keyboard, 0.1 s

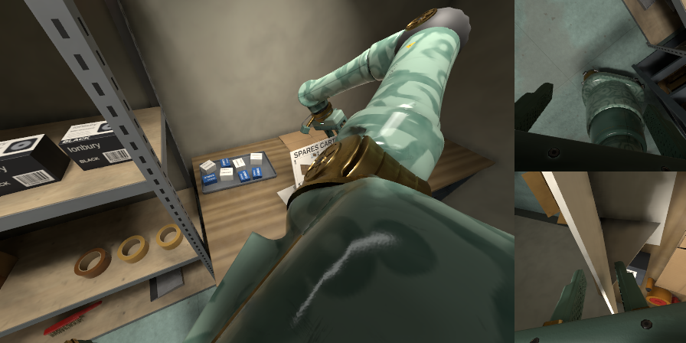R 311 376 542, 64 76 -15, -41 50 77, 36. L -380 529 -61, 0 100 0, 50 0 87, 110. Base. Head -60 45. Camera 623, 0 71 71, 100 0 0

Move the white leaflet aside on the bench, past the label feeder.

R> r1 x36
